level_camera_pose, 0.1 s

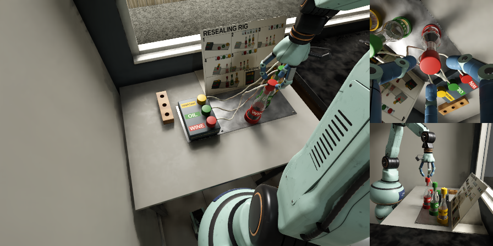R 312 440 446, 0 100 0, -81 0 -58, 47, tips 0 -32 146, 28 16 146, -27 16 146. Base. Head -17 59. Camera 698, 0 86 52, 100 0 0
R578610361500600500419500442047t500500500i500500500m500500500 B500500500 E500500

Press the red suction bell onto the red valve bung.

R578599360500600500419500442066t500489500i510505500m490506500
